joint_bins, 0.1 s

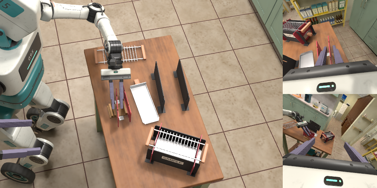R joints -2 77 77 114 -64 93 -18, 337 -390 1267, 81 47 -35, 58 -75 32, 128. L joints 62 35 -59 103 -98 54 -14, 528 -26 945, 28 -77 -58, -94 -35 0, 26. Torso joints 298. Camera 757 -873 2529, -8 51 -86, 97 25 6

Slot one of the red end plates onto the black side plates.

128 128 128 128 128 128 128 255 128 128 128 128 128 128 127 0 128
